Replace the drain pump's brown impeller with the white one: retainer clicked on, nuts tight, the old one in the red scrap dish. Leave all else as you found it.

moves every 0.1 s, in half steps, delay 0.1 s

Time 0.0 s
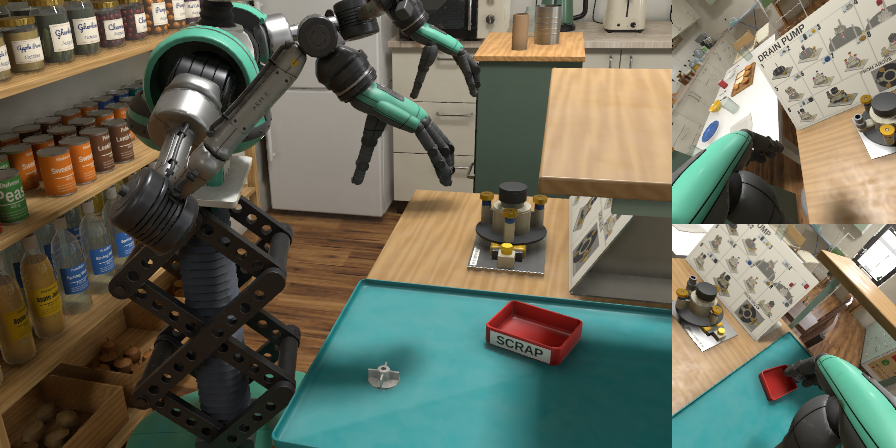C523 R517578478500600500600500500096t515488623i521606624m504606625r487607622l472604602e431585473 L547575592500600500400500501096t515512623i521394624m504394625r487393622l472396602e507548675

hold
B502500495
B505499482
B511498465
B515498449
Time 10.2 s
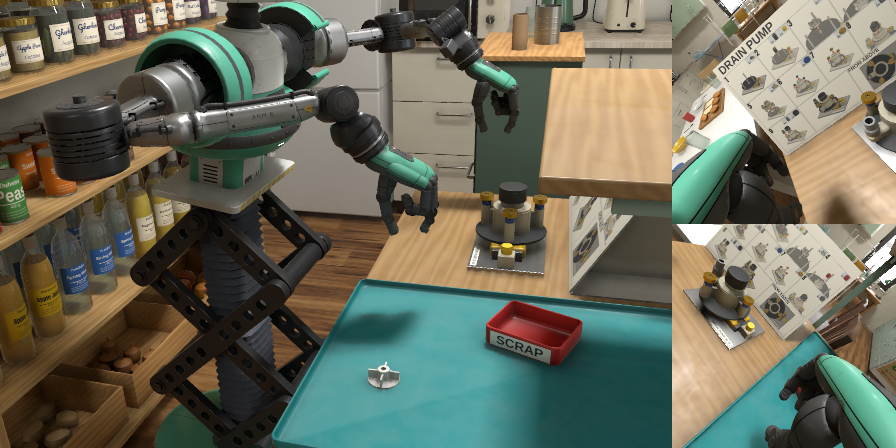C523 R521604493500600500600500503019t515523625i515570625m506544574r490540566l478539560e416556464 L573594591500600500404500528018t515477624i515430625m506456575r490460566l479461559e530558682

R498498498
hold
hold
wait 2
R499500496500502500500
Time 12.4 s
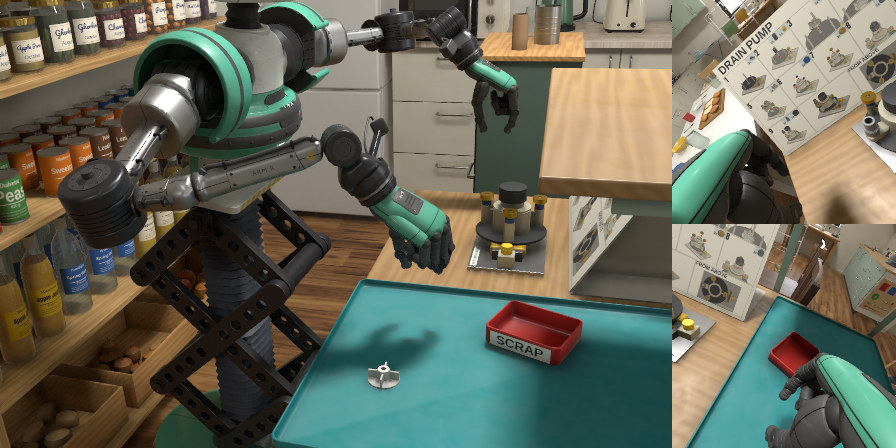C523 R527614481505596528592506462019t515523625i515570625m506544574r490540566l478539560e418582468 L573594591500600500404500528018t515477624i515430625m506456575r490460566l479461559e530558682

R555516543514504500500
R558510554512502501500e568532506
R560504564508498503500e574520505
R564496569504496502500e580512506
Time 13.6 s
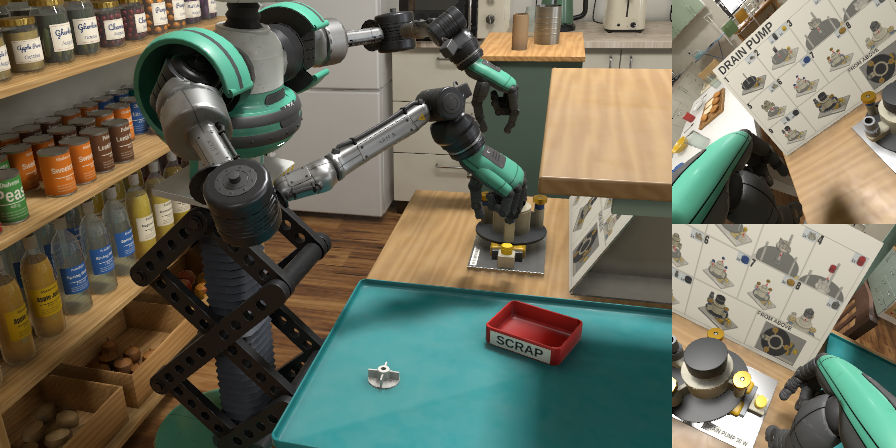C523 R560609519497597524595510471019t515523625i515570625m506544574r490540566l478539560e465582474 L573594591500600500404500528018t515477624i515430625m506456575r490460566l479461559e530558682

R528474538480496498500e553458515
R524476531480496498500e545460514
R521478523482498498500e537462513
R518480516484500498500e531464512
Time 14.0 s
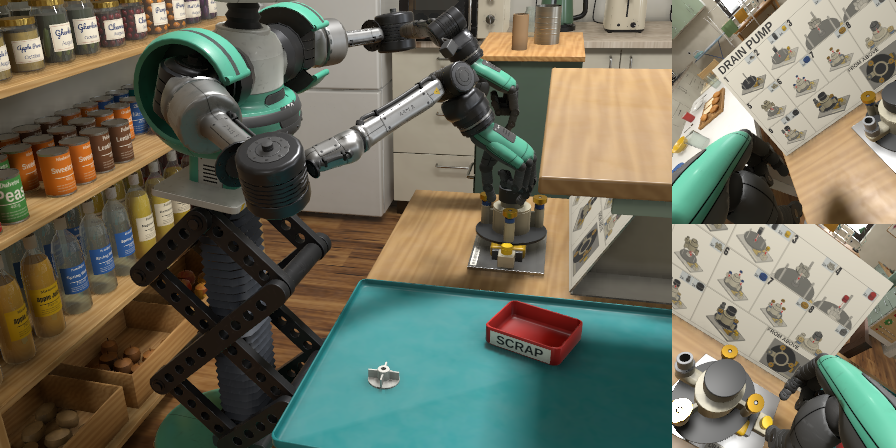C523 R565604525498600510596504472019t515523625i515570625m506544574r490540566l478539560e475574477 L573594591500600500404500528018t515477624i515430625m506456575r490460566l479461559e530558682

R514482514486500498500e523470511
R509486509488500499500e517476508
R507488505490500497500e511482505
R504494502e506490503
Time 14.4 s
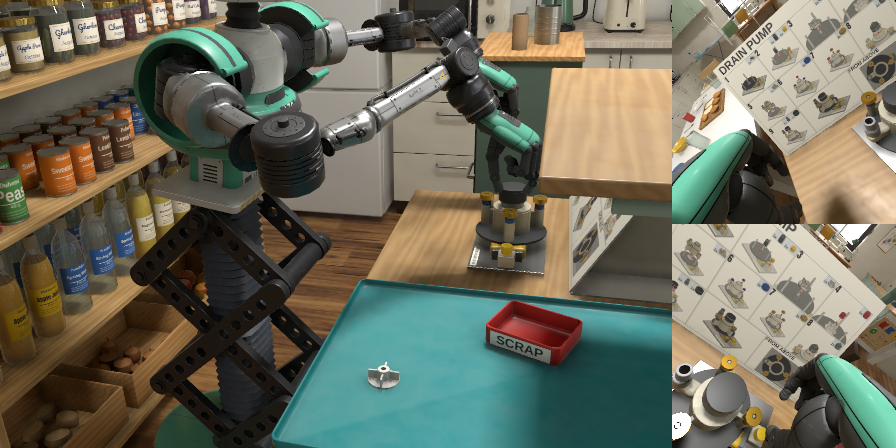C523 R568602527500600501596501472019t515523625i515570625m506544574r490540566l478539560e479568479 L573594591500600500404500528018t515477624i515430625m506456575r490460566l479461559e530558682

hold
hold
hold
R500518502
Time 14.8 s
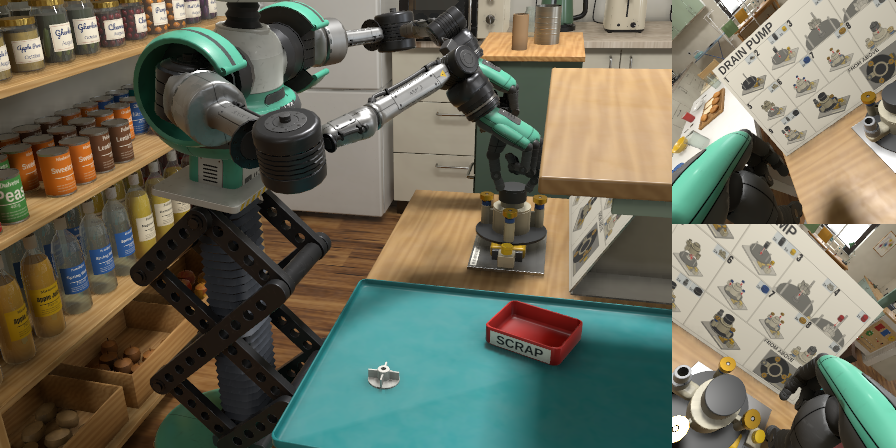C523 R568601527500600500596500472019t515523625i515570625m506544574r490540566l478539560e479568479 L573594591500600500404500528018t515477624i515430625m506456575r490460566l479461559e530558682

R502536502
R500546500
R500540500498500500500
R500524500
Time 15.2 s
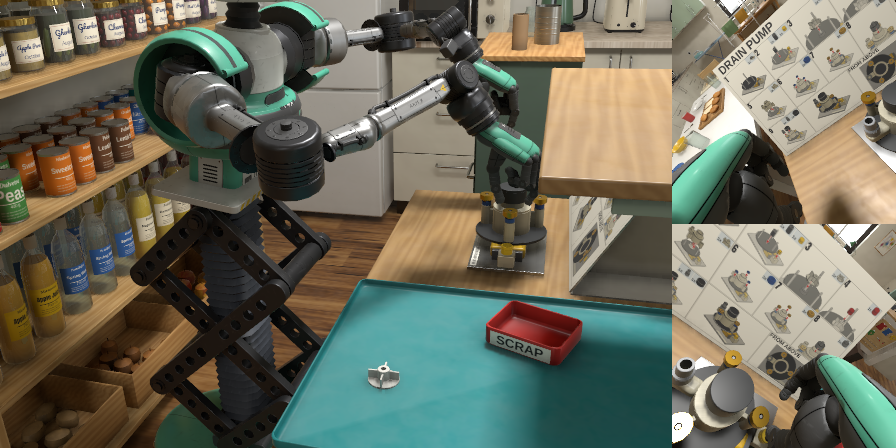C523 R568609527500600500596500472019t515523625i515570625m506544574r490540566l478539560e479571479 L573594591500600500404500528018t515477624i515430625m506456575r490460566l479461559e530558682

hold
hold
hold
R481506490t500503499i500499500
R464516481500498500500t501508498i501494499m500500499r500500499l501501499
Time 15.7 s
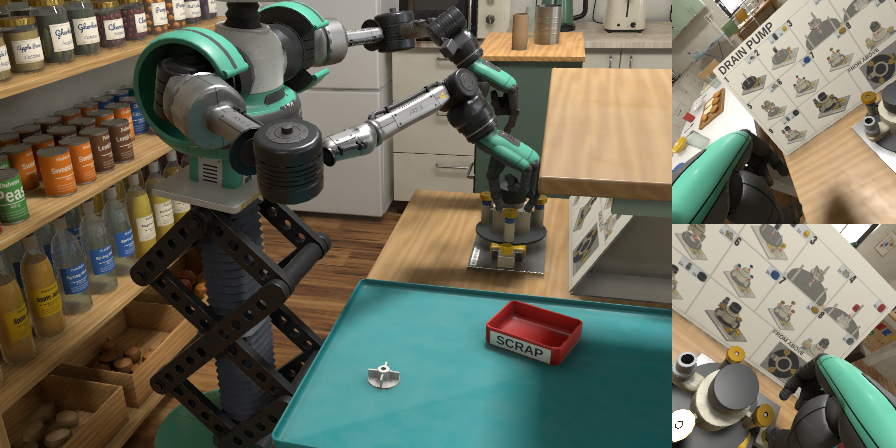C523 R568610527500600500596500472019t515523625i515570625m506544574r490540566l478539560e477572479 L573594591500600500404500528018t515477624i515430625m506456575r490460566l479461559e530558682

R466522482t500502500i500499500m499500500r499500500l500501500
R481524490t500506499i500495499m500500499r500500499l500500499
R493516495t500497501i499502501m500500501r500500501l500500501
R502506502
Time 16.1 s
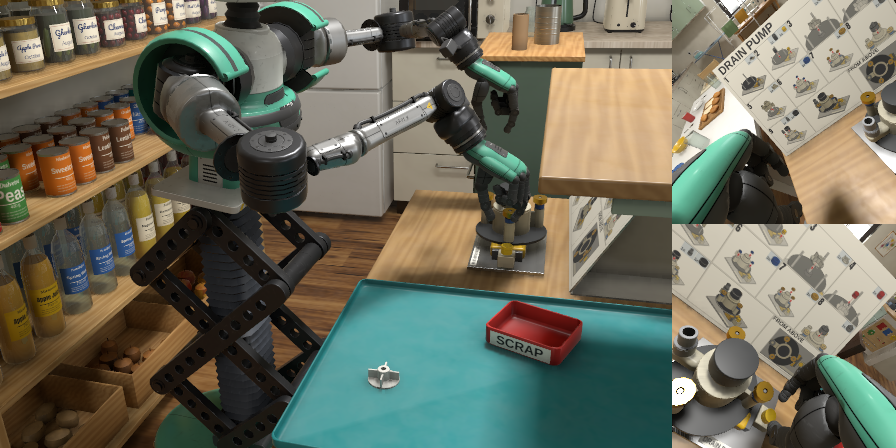C523 R562615524500600500596500473010t515529623i516566625m506543573r490540566l478539559e472574476 L573594591500600500404500528018t515477624i515430625m506456575r490460566l479461559e530558682

R516500518t500496501
R526500537
R518500551r500500499e535498525
R510498552
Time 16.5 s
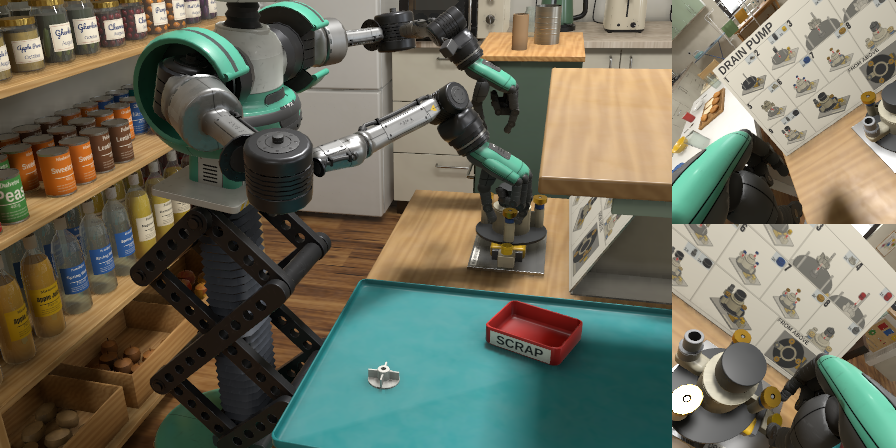C523 R566615529500600500596500473016t515525624i515569626m506543574r490540567l479539560e478574480 L573594591500600500404500528018t515477624i515430625m506456575r490460566l479461559e530558682

R531498524
R555498493i500497499
R534498468i500499500
R496498455
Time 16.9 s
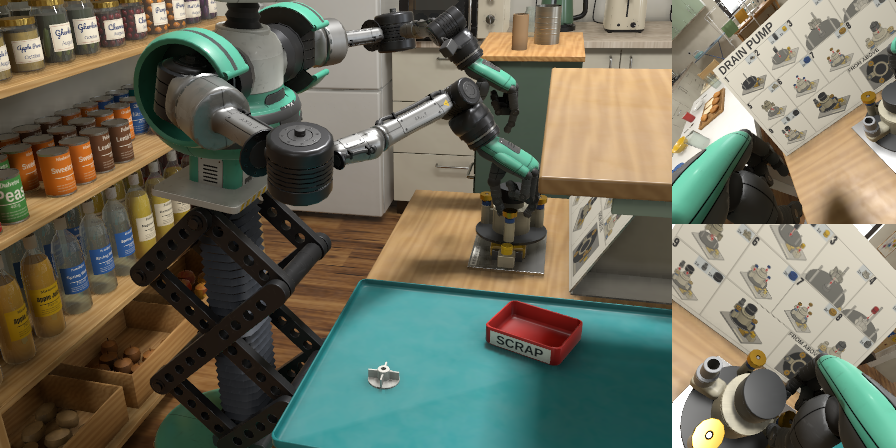C523 R573615533500600500596500473020t516521625i515568625m506543574r490540566l479539560e483574484 L573594592500600500404500528018t515477624i515430625m506456575r490460566l479461559e530558682

R485500442t497506499
R488502436500500500500t493507499
R467502458t490512498e462494469
R446500497t492515497e463494471
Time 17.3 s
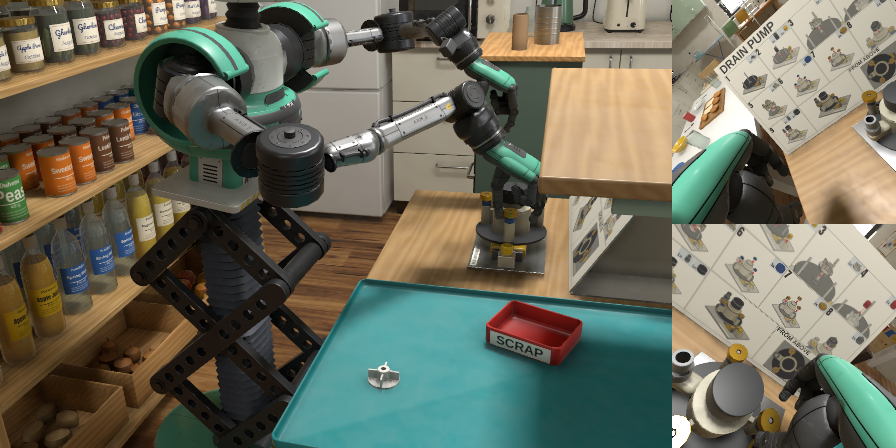C523 R570615523500600500596500472020t518521625i515569626m506543574r490540566l479539560e476573478 L573594592500600500404500528018t515477624i515430625m506456575r490460566l479461559e530558682

R466500530t497503500
R502500545t500498501
R515498554
R510500552
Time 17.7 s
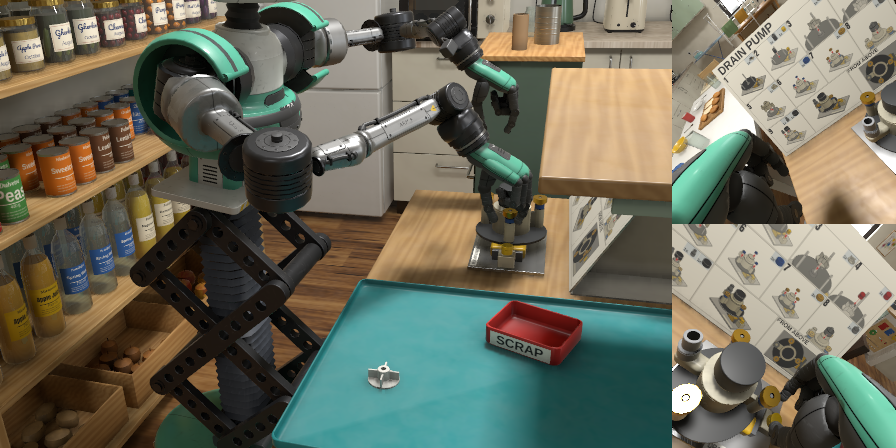C523 R566615529500600500596500473015t514527624i515569626m506543574r490540566l479539560e478574479 L573594591500600500404500528018t515477624i515430625m506456575r490460566l479461559e530558682

R531500524i500498499
R556498491i500498499
R534496468
R495500457
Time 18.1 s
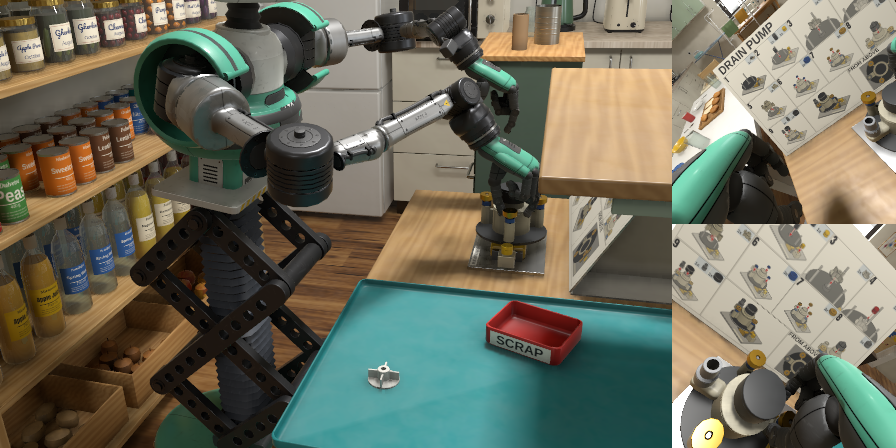C523 R573615532499600500596501473020t516521625i515568625m506544574r490540566l479539560e483574484 L573594591500600500404500528018t515477624i515430625m506456575r490460566l479461559e530558682

R485500444t497506499e466492467
R488500436t493506499
R467500456t491511498
R446502497t492515497
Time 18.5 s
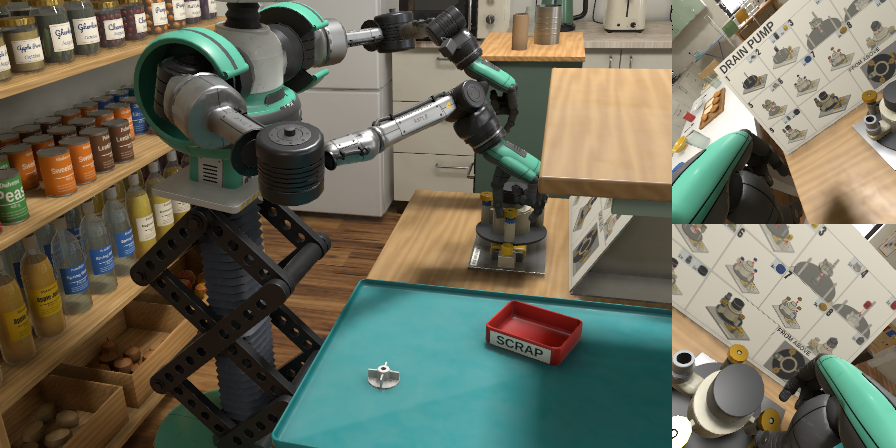C523 R570615523500600500596500472020t518521625i515568625m506544574r490540566l479539560e476573478 L573594592500600500404500528018t515477624i515430625m506456575r490460566l479461559e530558682

R466502532t497503499
R502498545t499499500
R516498552t501497501
R512500550t501498501
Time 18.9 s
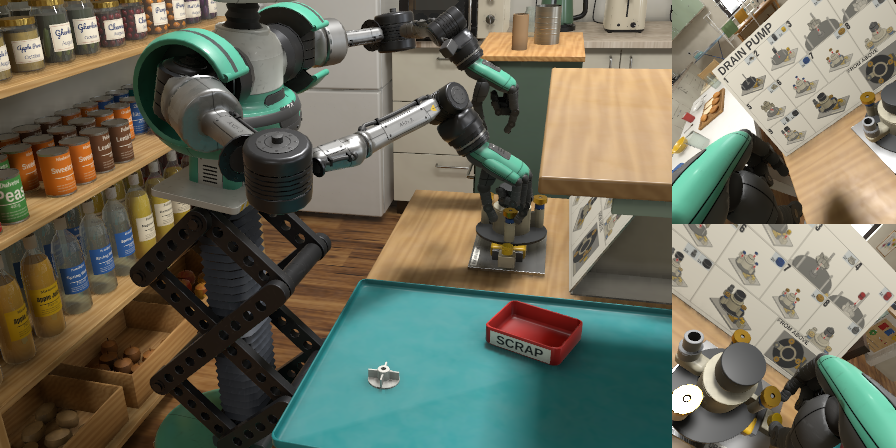C523 R566615529500600500596500473014t514527624i515569625m506544574r490540566l479539560e478574479 L573594591500600500404500528018t515477624i515430625m506456575r490460566l479461559e530558682

R531500526
R553498493e529490524
R532498470
R495500457
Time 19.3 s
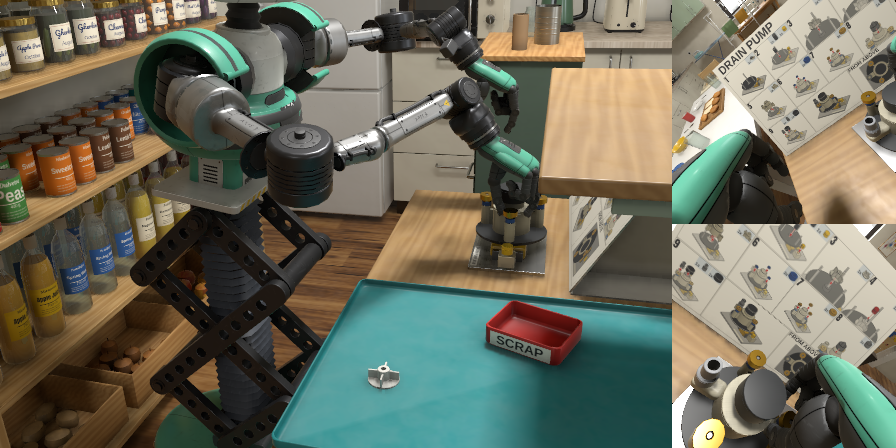C523 R573615532499600500596501473020t516521625i515569625m506543574r490540566l479539560e483573484 L573594591500600500404500528018t515477624i515430625m506456575r490460566l479461559e530558682

R485500442t497505499
R494500433t493506499
R503500446t489512498
Rt493515498
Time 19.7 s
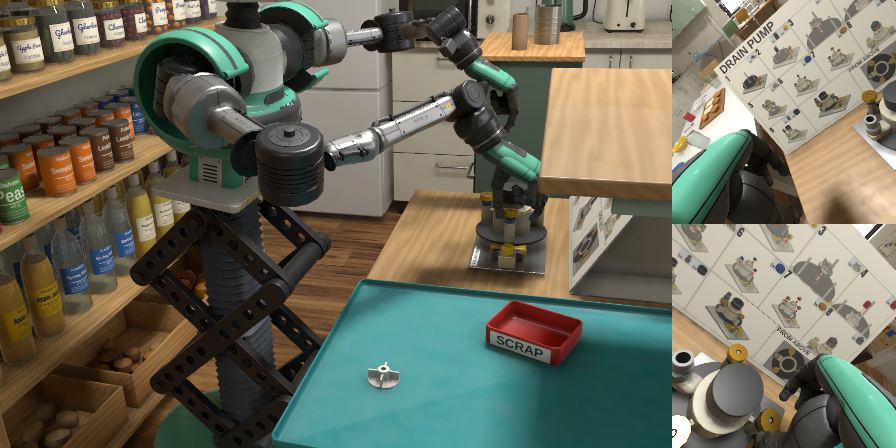C523 R571615522500600500596500473020t517521625i515569625m506543574r490540566l479539560e477573479 L573594592500600500404500528018t515477624i515430625m506456575r490460566l479461559e530558682

Rt498502500
Rt501498500
hold
Rt501498500
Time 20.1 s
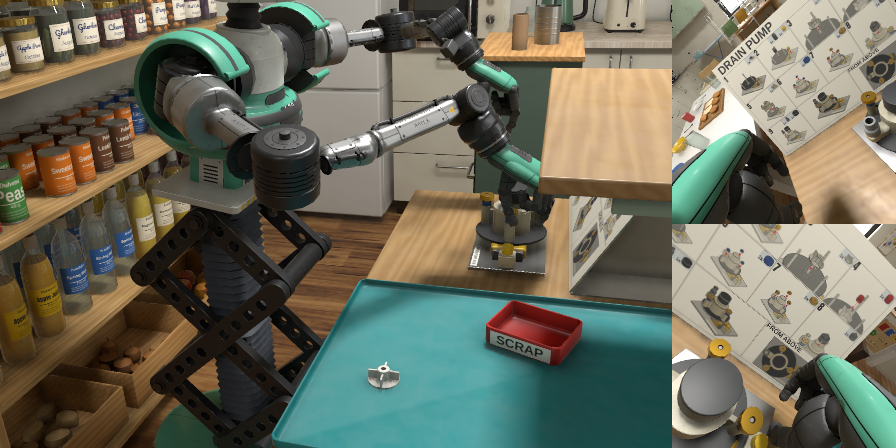C523 R572615522500600500596500473015t514526624i515569625m506543574r490540566l479539560e477573479 L573594592500600500404500528018t515477624i515430625m506456575r490460566l479461559e530558682

R481500504
R448500514
R448500528
R487498537e511498507
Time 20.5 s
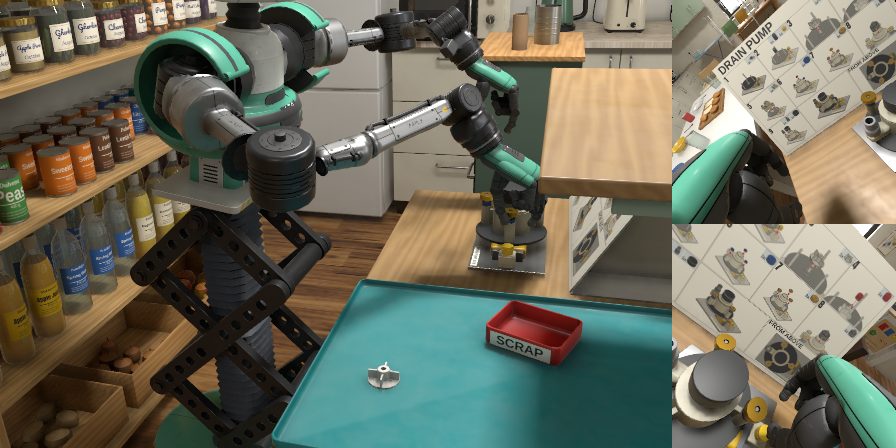C523 R565615523500600500596500473016t515525624i515569625m506543574r490540566l479539560e474574476 L573594591500600500404500528018t515477624i515430625m506456575r490460566l479461559e530558682

R514500548e535496525
R511500554
R519500541
R549498512500498500500
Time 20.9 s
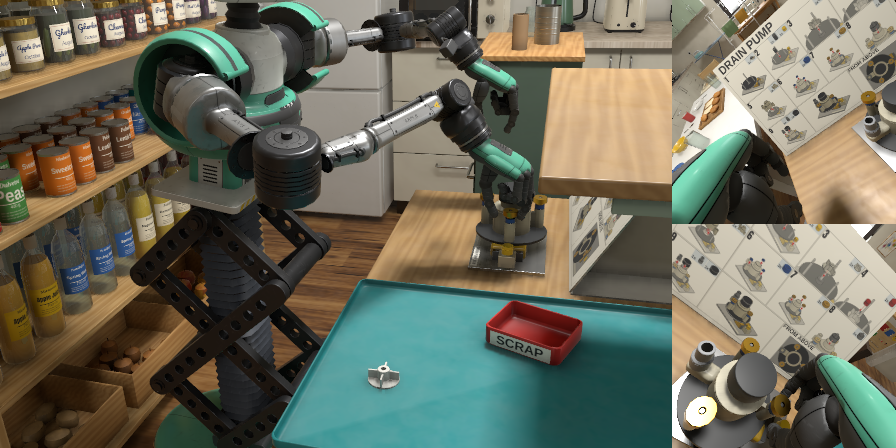C523 R566615533500600500596500473017t515525624i515571626m506544574r490540566l479539560e480574481 L573594591500600500404500528018t515477624i515430625m506456575r490460566l479461559e530558682

R549498480
R511498463
R486500448t499504500
R490502434
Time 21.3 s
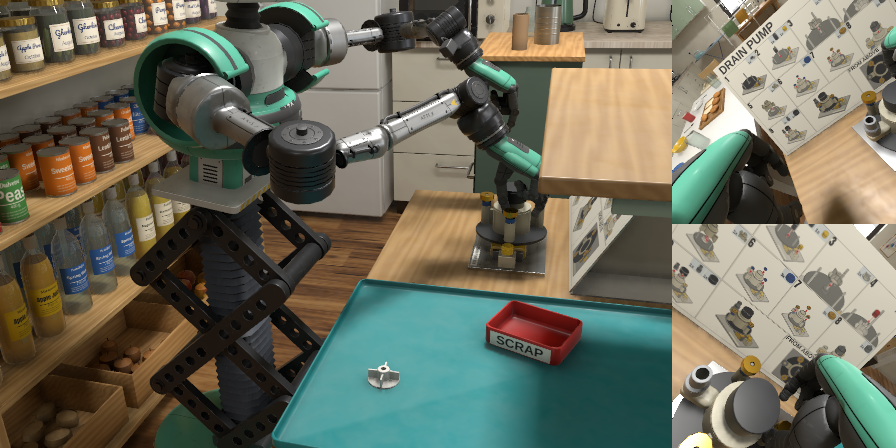C523 R572615530500600500597500474020t523521625i515569625m506543574r490540566l479539560e480574482 L573594592500600500404500528018t515477624i515430625m506456575r490460566l479461559e530558682

R481500443t492507499
R453500474t492515498e458494466
R451502518t496507499
R487498539t498501500
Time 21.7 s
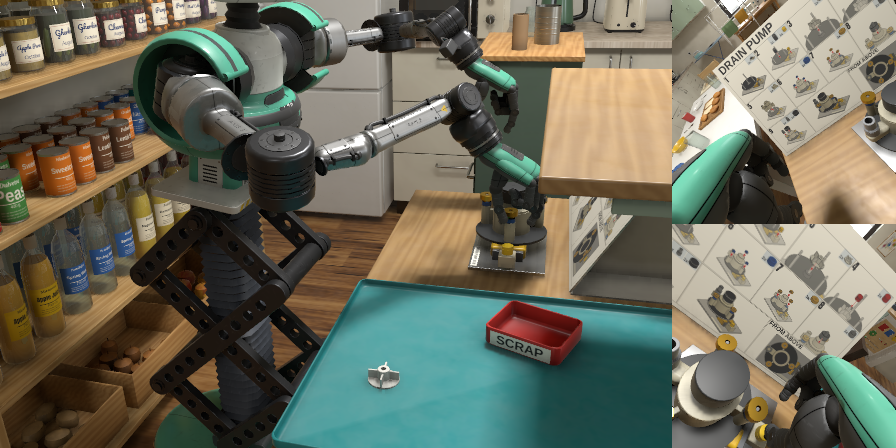C523 R565615523500600500596500473015t516526624i515569625m506543574r490540566l479539560e474573476 L573594591500600500404500528018t515477624i515430625m506456575r490460566l479461559e530558682

R512498552t500498500
R511500556
R519500539
R547500510
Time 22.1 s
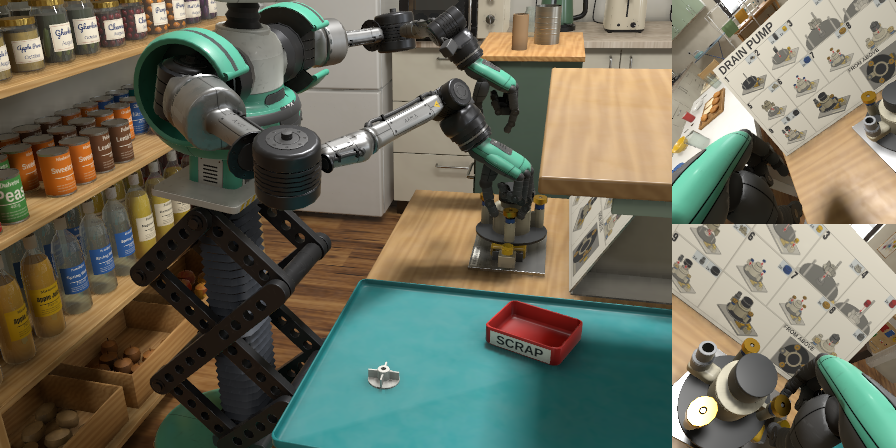C523 R566615533500600500596500474017t515526624i515571625m506544574r490540566l479539560e480574481 L573594591500600500404500528018t515477624i515430625m506456575r490460566l479461559e530558682

R547498478
R511498463
R486498448e470492470
R490500436t494506500
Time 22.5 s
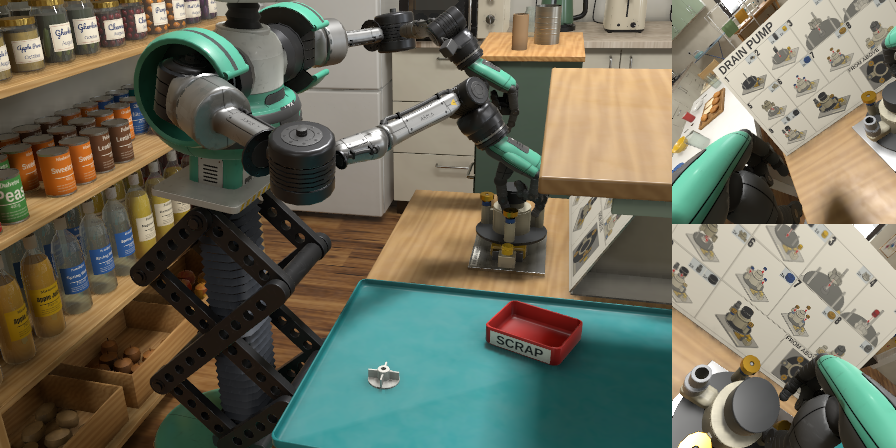C523 R572614530500600500597500474020t523521625i515569625m506543574r490540566l479539560e480573481 L573594592500600500404500528018t515477624i515430625m506456575r490460566l479461559e530558682

R481500443
R453500476t492515498
R451502518t497506499
R487500539t499500500
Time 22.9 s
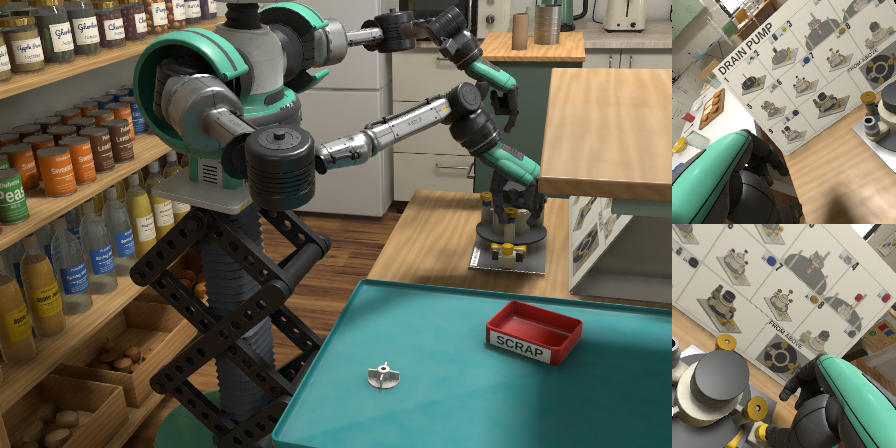C523 R565615523500600500596500473014t515527624i515569625m506543574r490540566l479539560e474573476 L573594591500600500404500528018t515477624i515430625m506456575r490460566l479461559e530558682

R514498550t501498500
R511498556
R519500539t501499500
R547500510e533492526
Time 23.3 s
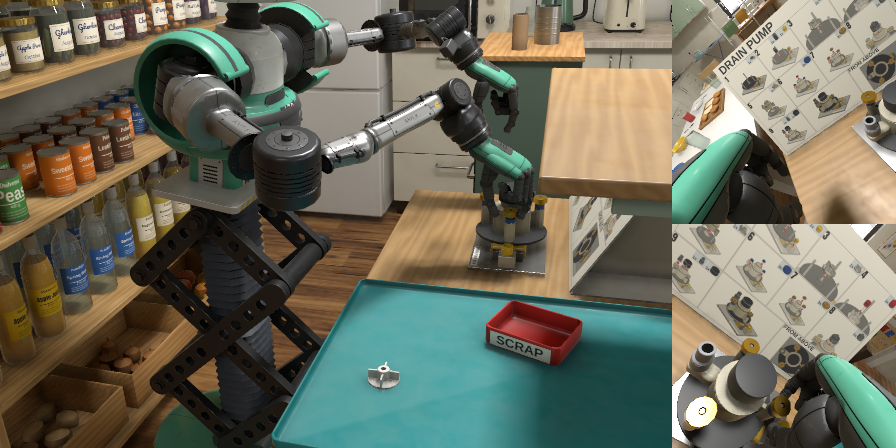C523 R566615533500600500596500474016t515526624i515570625m506543574r490540566l479539560e480574481 L573594592500600500404500528018t515477624i515430625m506456575r490460566l479461559e530558682

R547498480
R511498463
R486498448
R490500434t494506499
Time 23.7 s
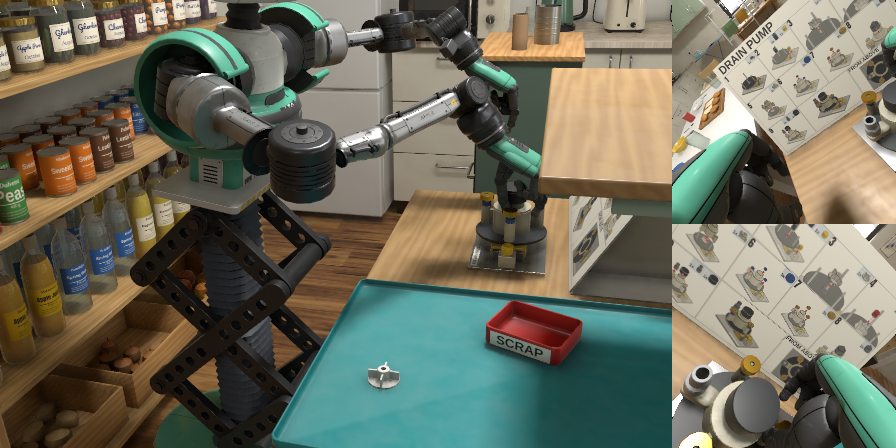C523 R572614530500600500596500474020t523521625i515569625m506543574r490540566l479539560e481573481 L573594592500600500404500528018t515477624i515430625m506456575r490460566l479461559e530558682

R500500437
R505500460t489515498
Rt497507499
Rt500501500
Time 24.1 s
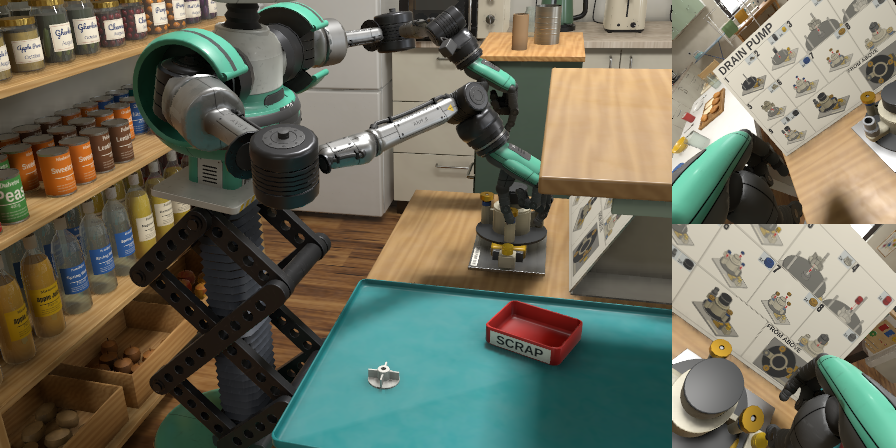C523 R572615521500600500596500473014t513527624i515569625m506543574r490540566l479539560e477573479 L573594591500600500404500528018t515477624i515430625m506456575r490460566l479461559e530558682

R498498502t502498500
hold
R494500499
R467500510
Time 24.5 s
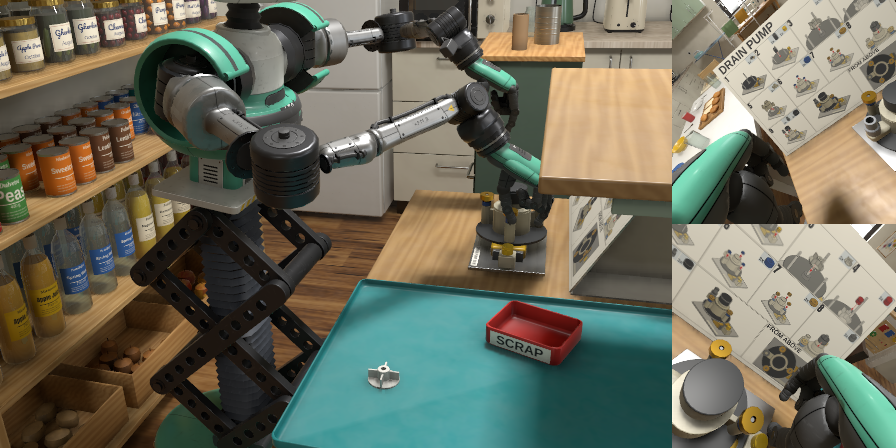C523 R572614521500600500596500473015t515526624i515569625m506543574r490540566l479539560e477573479 L573594592500600500404500528018t515477624i515430625m506456575r490460566l479461559e530558682

R441500521
R464500534
R503498543e524496517
R516500552
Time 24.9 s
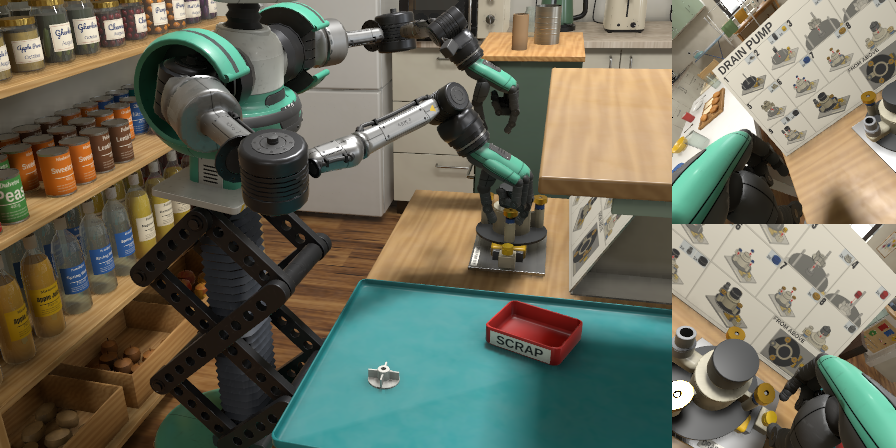C523 R564614526500600500596500474016t515525624i515569625m506543574r490540566l479539560e476574478 L573594591500600500404500528018t515477624i515430625m506456575r490460566l479461559e530558682

R512500552
R533502526
R555498493i500497500
R532496468i500499500
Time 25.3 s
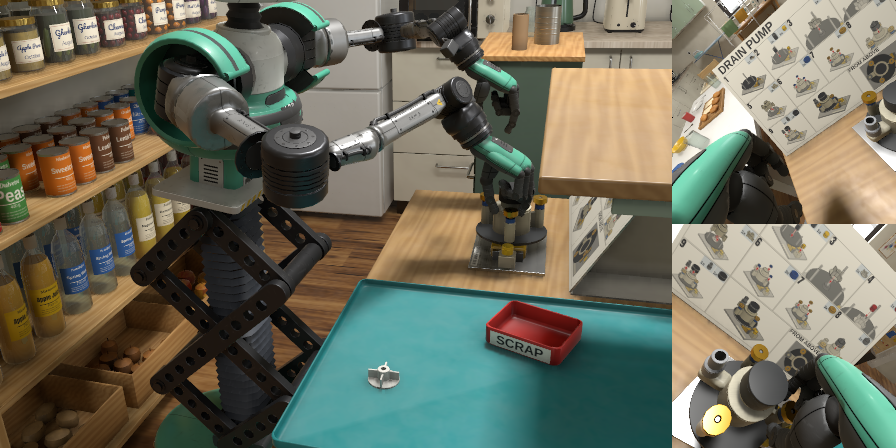C523 R570615533500600500596500473016t515525624i515569625m506543574r490540566l479539560e483574484 L573594592500600500404500528018t515477624i515430625m506456575r490460566l479461559e530558682

R493498457
R485500442t496504500
R490500436t493504500
R467500456t488509499e462492469
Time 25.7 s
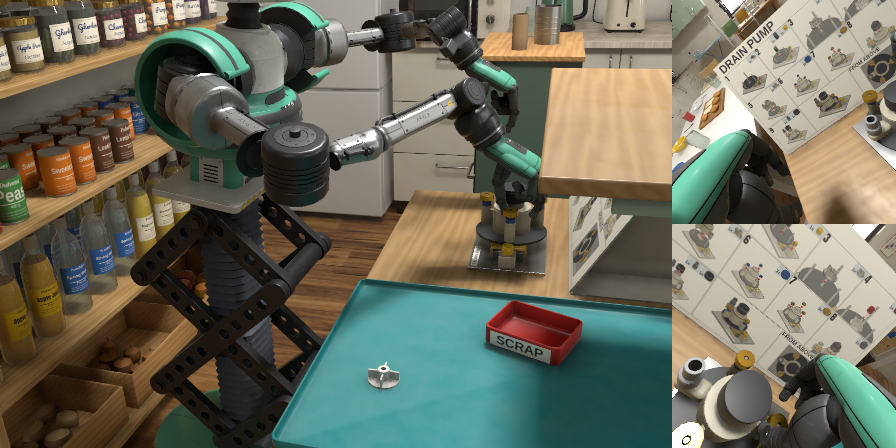C523 R571614527500600500596500474026t525515625i515568625m506543574r490540566l479539560e478574480 L573594592500600500404500528018t515477624i515430625m506456575r490460566l479461559e530558682

R446502495t491514498
R466500530t497504499
R502498547t500499500 L500500504
R515498554
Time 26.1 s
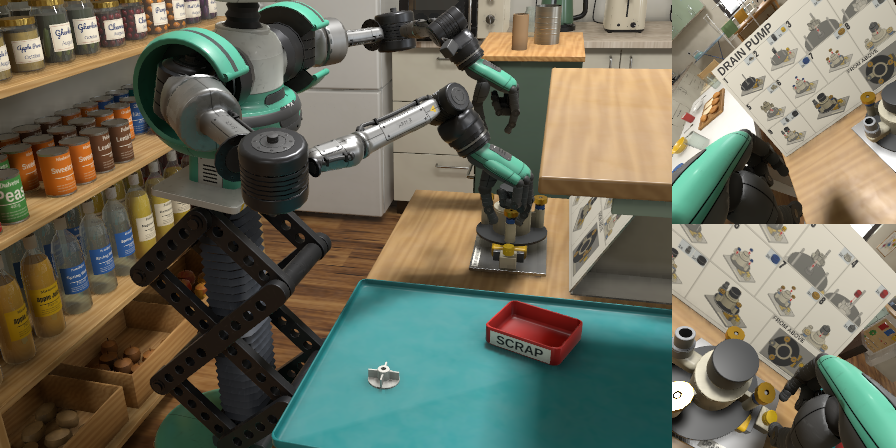C523 R564614526500600500596500473014t513527624i515568625m506543574r490540566l479539560e476573478 L573594591500600500404500528018t515477624i515430625m506456575r490460566l479461559e530558682

R512500552
R531500526t501499500
R553498493i500497500
R532498468i500499500e506492501
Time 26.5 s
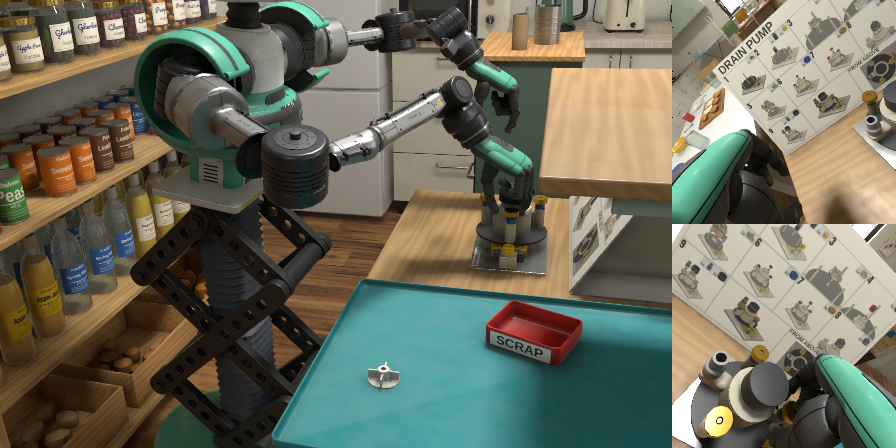C523 R570614533500600500596500473016t515525624i515569625m506543574r490540566l479539560e483574484 L573594591500600500404500528018t515477624i515430625m506456575r490460566l479461559e530558682

R495500457e477492477
R485500444t497504500
R490500436t493504500
R467502458t489510499
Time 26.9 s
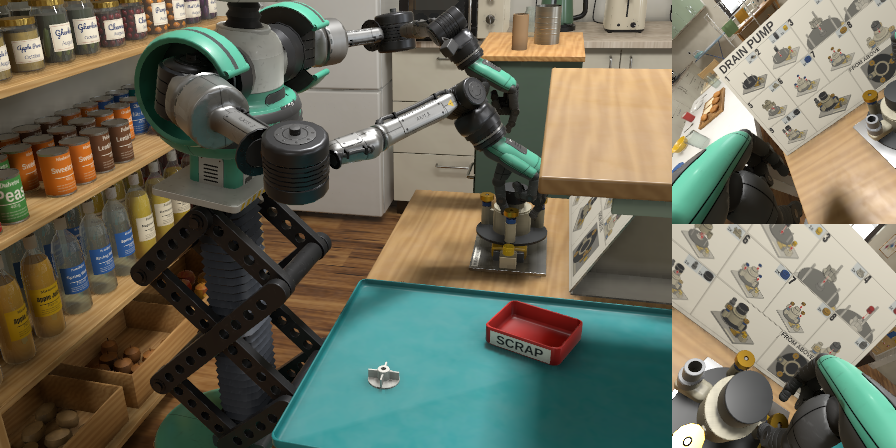C523 R571614527500600500597500474026t524515625i515568625m506543574r490540566l479539560e478573480 L573594592500600500404500528018t515477624i515430625m506456575r490460566l479461559e530558682

R446502495t492514498
R466500530t498503499
R502496545t501499500
R513498554
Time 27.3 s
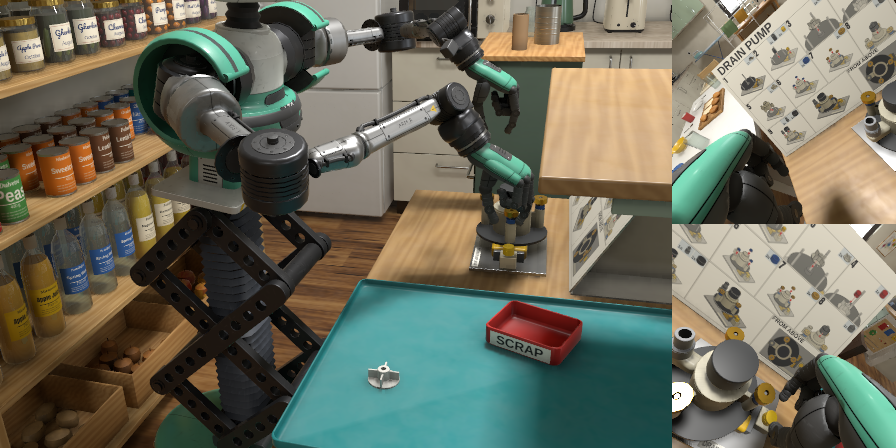C523 R565614526500600500596500473014t513527624i515568625m506543574r490540566l479539560e476574478 L573594591500600500404500528018t515477624i515430625m506456575r490460566l479461559e530558682

R507502553e530498522
R512502530
R524500499500502500500i500496499
R517500476500516500500i500499500
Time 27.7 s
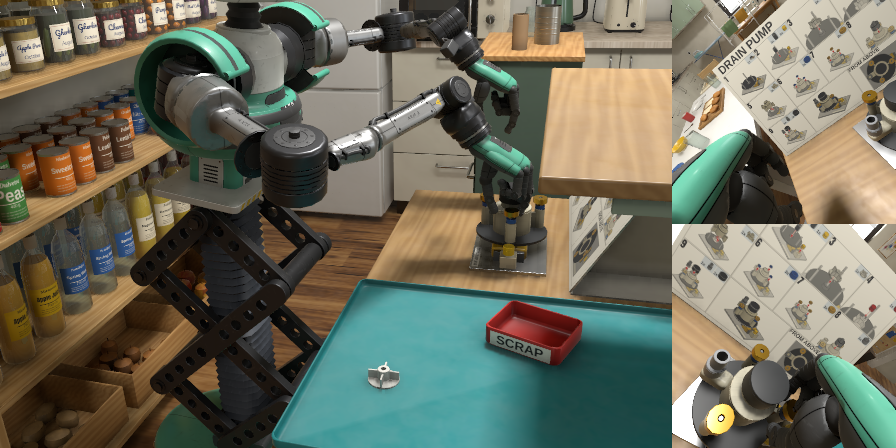C523 R568615534500600500596500473015t515526624i515569625m506543574r490540566l479539560e481574482 L573594591500600500404500528018t515477624i515430625m506456575r490460566l479461559e530558682

R500500466500536500500
R493500475500566500500
R495500491500586500500
R498500502500564498500t499502500
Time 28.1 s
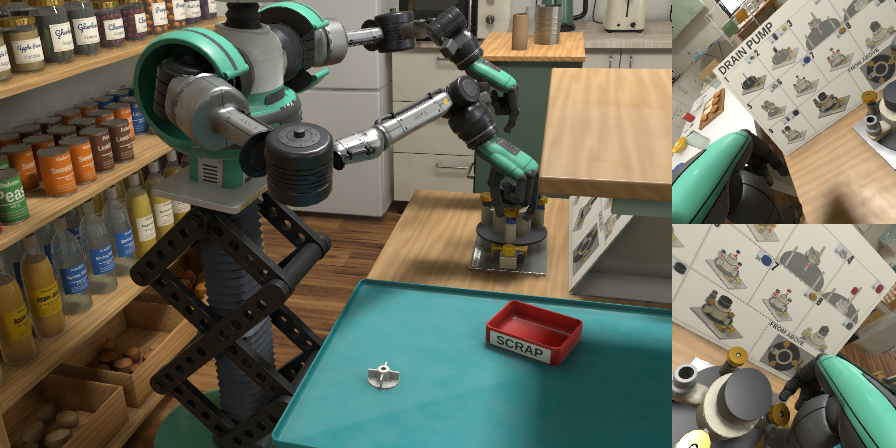C523 R569615528500600501582501443017t515524625i515569626m506543574r490540566l479539560e485575487 L573594591500600500404500528018t515477624i515430625m506456575r490460566l479461559e530558682

hold
hold
Rt500502500
hold
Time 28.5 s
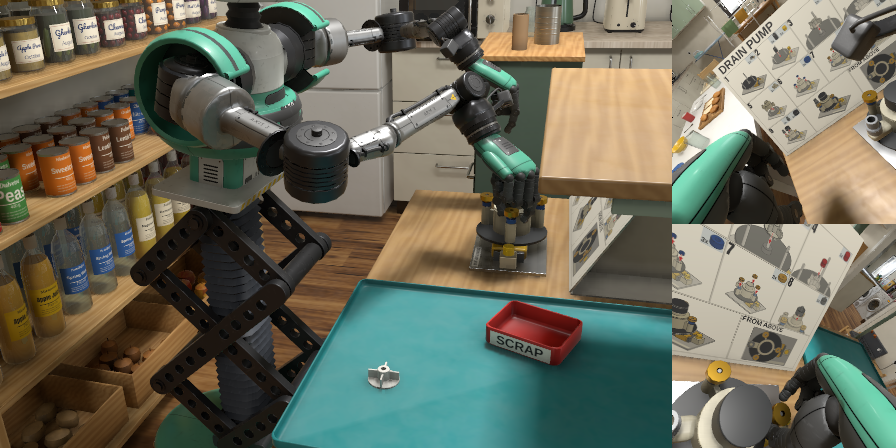C523 R569615529500600501569500428017t515524625i515569626m506543574r490540566l479539560e487575489 L573594591500600500404500528018t515477624i515430625m506456575r490460566l479461559e530558682

R499500496e500492496
R497502492500496502500t500502499
R497502492500470502500
R499500494500442500500t499503499
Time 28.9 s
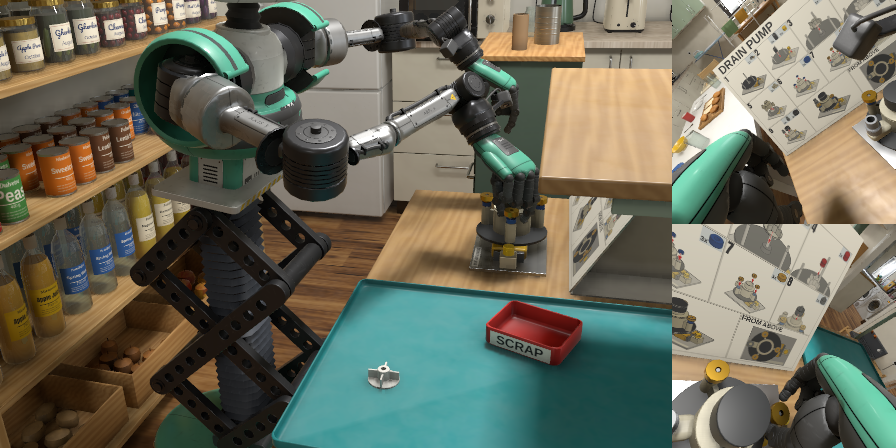C523 R568615528500600500571501430017t516524625i515569626m506543574r490540566l479539560e486574487 L573594592500600500404500528018t515477624i515430625m506456575r490460566l479461559e530558682

R499500496500426500500
R501500492500426500500e455492458
R512498471500452498500t500503500
R514494451500480498500
